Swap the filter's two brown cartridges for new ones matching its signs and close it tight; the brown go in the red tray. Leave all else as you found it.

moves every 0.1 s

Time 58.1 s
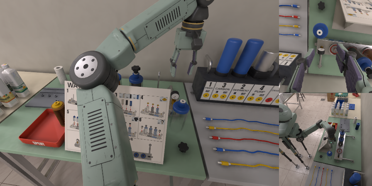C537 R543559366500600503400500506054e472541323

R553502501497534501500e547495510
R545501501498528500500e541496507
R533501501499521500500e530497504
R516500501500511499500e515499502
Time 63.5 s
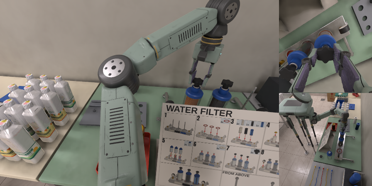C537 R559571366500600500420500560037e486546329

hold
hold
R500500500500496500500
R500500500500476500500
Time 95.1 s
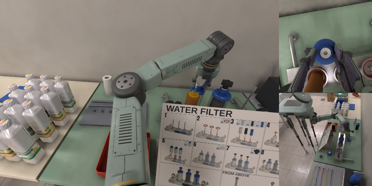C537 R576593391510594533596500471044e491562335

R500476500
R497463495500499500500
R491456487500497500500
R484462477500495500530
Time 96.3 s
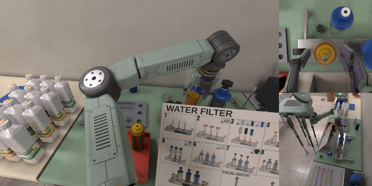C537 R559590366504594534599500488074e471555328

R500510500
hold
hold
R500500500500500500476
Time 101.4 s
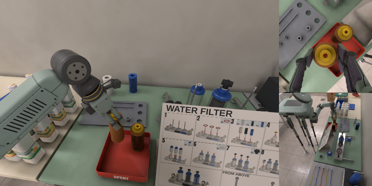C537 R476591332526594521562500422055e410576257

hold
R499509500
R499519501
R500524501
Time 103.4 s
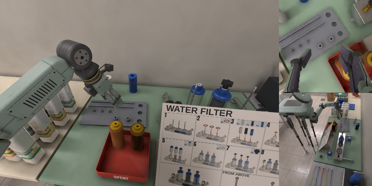C537 R468590359522592532583499444070e412571267

R484501553504481499500
R484501553504481499500
R484502552504482499500
R484502554504482499500
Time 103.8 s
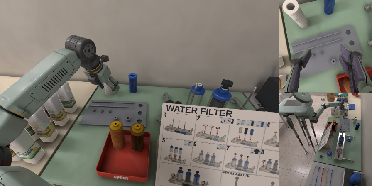C537 R461590381514590540595499468070e416567279

R484502553504481500500
R484501553504481500500
R484501553504482500500
R484502551504482501500
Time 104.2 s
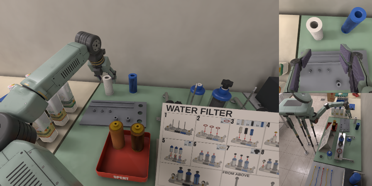C537 R454590404503589546600499494070e423564292

R485502549504483501500
R487501541504485501500
R491501530503489501500
R495501516
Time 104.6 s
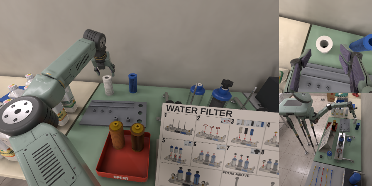C537 R449591419493587549599500514070e432562304

hold
R499501500501499500500
hold
hold
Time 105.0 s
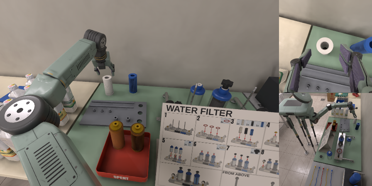C537 R449591420493587550599500515070e433562305

R498510507
R496520513
R496525515
R497524514
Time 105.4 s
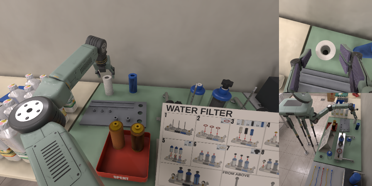C537 R447599425493587549599500515070e434565307

R499523511
R500522507
R499513503
hold
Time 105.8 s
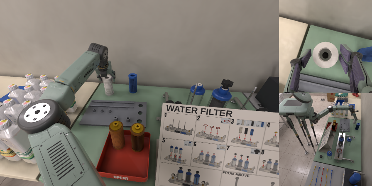C537 R447606427493587550599500515070e436569310

hold
R501499500500500500480
hold
R500500500
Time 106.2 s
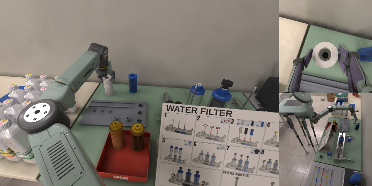C537 R447606427493587550599500515059e436569310

hold
hold
hold
R500499499
R500491498500500500495
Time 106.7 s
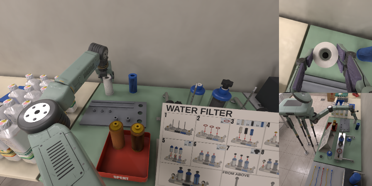C537 R447606427493587550599500515054e435569309

R501481496
R501476491
R502476487
R502476485e493492490
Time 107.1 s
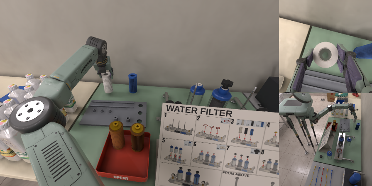C537 R448597424493586550599500515053e434565307

R503475485
R505470489
R512465492500501500500
R526467488500502500500
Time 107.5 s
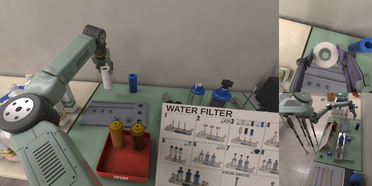C537 R450584419493586550599500514053e434559305

R539472482500503500500
R545477478500503500500
R547480476499503500500
R548481476499504500500
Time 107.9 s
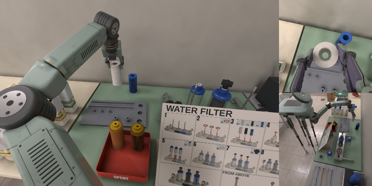C537 R469574410495586550600500510053e435552303

R548481476499504500500
R547481477500503499500
R548481477500503500500
R548481477499504500500e513489507
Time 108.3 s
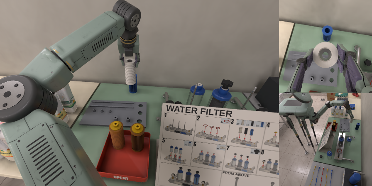C537 R489566400497586551600500505053e438546303

R548480476499504500500e516498514
R548481476500503499500e517498515
R548482477500503500500
R549480476500503500500
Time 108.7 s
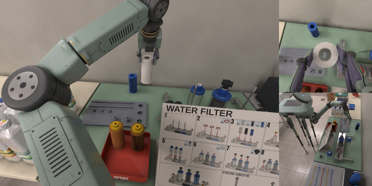C537 R510557390500586550600500500053e446543308

R548480476499503500500
R548481477500504500500
R548481477500504500500e528486509
R548480476500504499500e532495516
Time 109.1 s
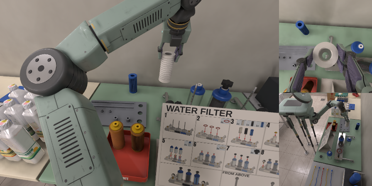C537 R531549380502586550600501495053e457535312

R548481476500503499500e534495515
R546482477500503500500e535488509
R545483477500503500500
R539492481500503500500
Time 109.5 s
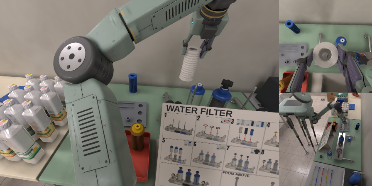C537 R551541370505587550600500490053e472531316

R529507486500502500500
R516527492
R506543497
R501551500
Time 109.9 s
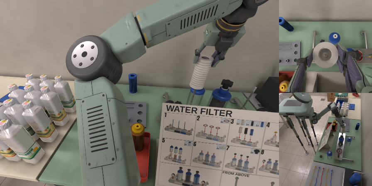C537 R559550366505586550599501489053e474533319

R500553500e486525511
R500545500
R499534500
R500518500
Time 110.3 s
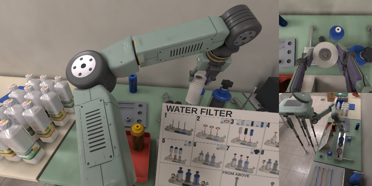C537 R559570366505586550599500489053e470541322

R500505500
hold
hold
R500513500
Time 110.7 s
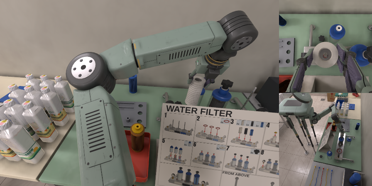C537 R559572366506587550599500488053e470542323

R501526500
R500531500
R500529500
R500527500
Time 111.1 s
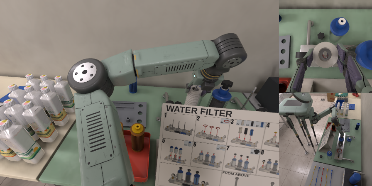C537 R560585366505587550599500488053e468547324

R500525500
R500518500
R499513500
R500506500
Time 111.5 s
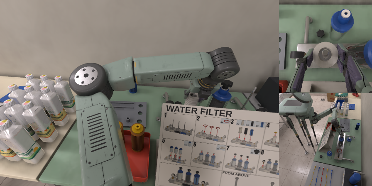C537 R559592366506587550599500488054e467550325

R500502500
hold
hold
R500501500500501500513
hold
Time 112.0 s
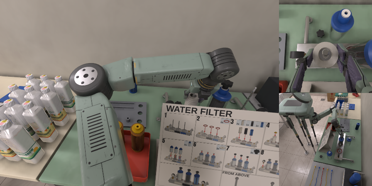C537 R559592366506586550599500488055e467551325

R500500500500500500500
hold
hold
hold
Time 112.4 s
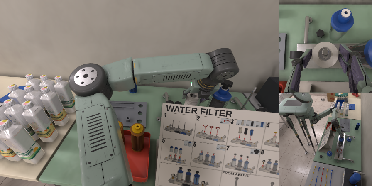C537 R559592366506586550599500488067e467551325

R500492500
R500477500
R499462500e504487496
R498452499499501500500
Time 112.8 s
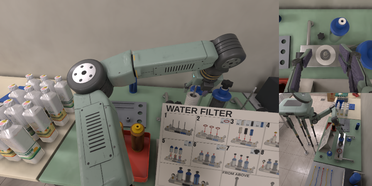C537 R559581366506587550599500488067e467547324

R492452496498502500500
R482455493497505501500
R469464489495508501477
R460479485493510502500
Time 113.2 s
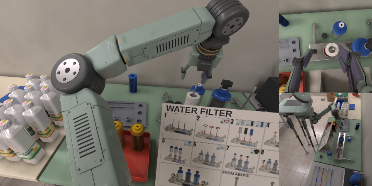C537 R549563362510589544598500479063e463542319

R455492483492512502500e465515488
R452502482491513503500e464522488
R451508481491513504500e461516480
R451510481491513504500e461509474
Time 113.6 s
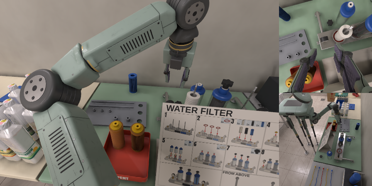C537 R529564353513594531592500460044e447548312

R450510481491513504500e462505469
R451510481492513505500e466501466
R451510481492513505500e469497462
R452509481492513505500e473494461
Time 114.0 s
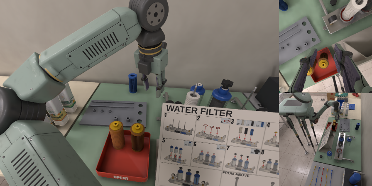C537 R508567345512598517582500443044e432549298

R450510481492513506500e476497463
R450510481493513506500e480498464
R452513482493513506500e482498463
R455519483493512507500e485495462
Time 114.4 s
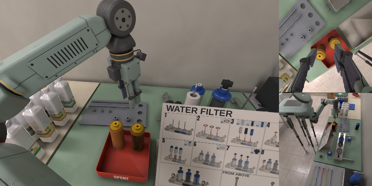C537 R488572337506600506570500428044e423548281

R461528485495510506500e486501466
R469537488496508505500e488503470
R482537493497505503500e492505481
R491533497e494509490
